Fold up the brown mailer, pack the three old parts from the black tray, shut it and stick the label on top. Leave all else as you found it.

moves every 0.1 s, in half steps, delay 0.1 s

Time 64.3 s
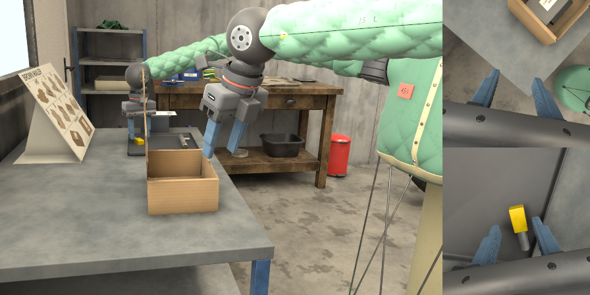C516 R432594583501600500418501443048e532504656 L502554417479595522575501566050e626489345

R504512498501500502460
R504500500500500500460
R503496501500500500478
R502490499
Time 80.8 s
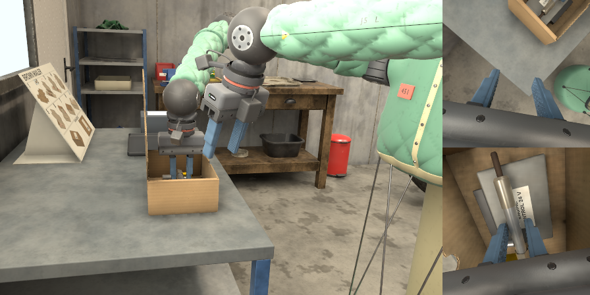C516 R479593474500600500402500480026e510496591 L502554417478595523575501566050e626489345

R501466502
R502434504498500501524e504478498
R502408513495502503500e508466516
R497394526488506504500e511468541 L502494504501500502500
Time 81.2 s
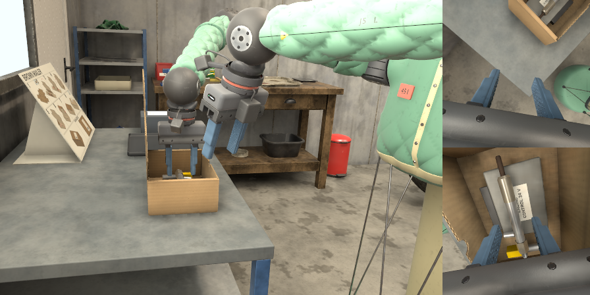C516 R479583474500600499402500480050e511492592 L502554417479595523575501566050e626489345

R491412558474516502500e516490595 L487494504505498506500
R485438583463522503500e524514638 L468492507512498512500
R482450598457524503500e533532658 L453492508517498516500
R483454597455526504500e542536649 L444490508521496521500
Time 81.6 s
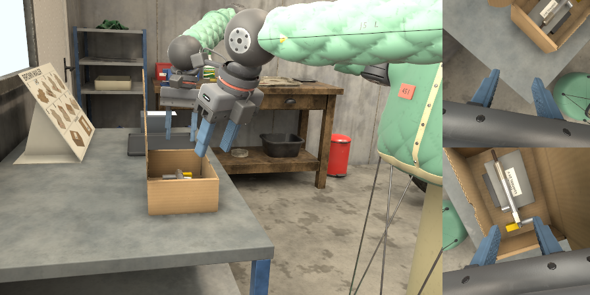C516 R477566488496598479400494494050e516487615 L497553418473592528575502567050e625491345

R483450600453528503500e556540653 L439488503525496523500
R483446600451528504500e565552649 L439488503526496525500
R463450592449528505500e564560629 L437488504526496525500
R439456579449528505500e556558600 L436488507528496524500
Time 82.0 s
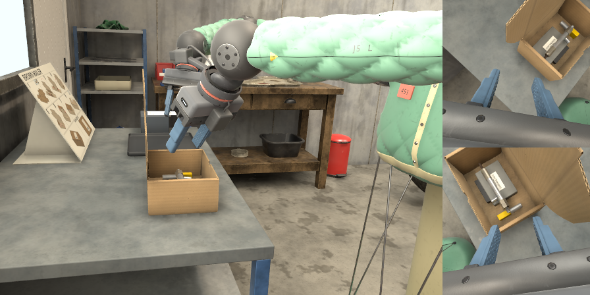C516 R472555509484583447402493517050e530495650 L483551418457579543572502569050e624499344

R417468552453526505500e531550554 L440492505525496523500
R404480523462522505500e500544509 L445492502521496521500
R418488505472516503500e485536487 L457492499519496515500
R444492499483510502500e486522485 L473494500513496513500
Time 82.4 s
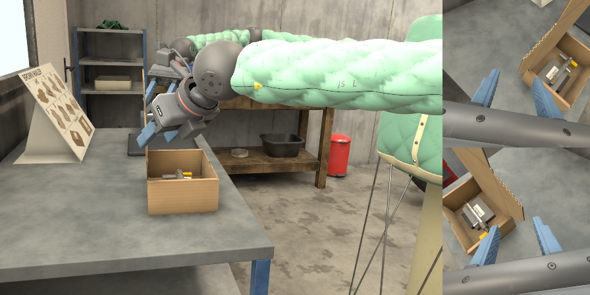C516 R453550519470562428407498537050e539505666 L470549420444563555570500571050e621509345

R472492498490506503500 L489494501507498510500
R493492499
L503490501
L503496501500500500500
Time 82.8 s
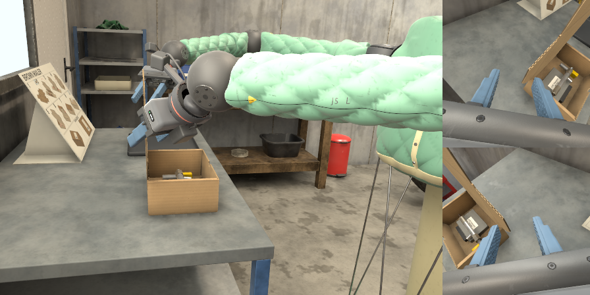C516 R447549520467557425408500540050e538508665 L467549420441557557569500572050e619513345

hold
hold
hold
R504496496
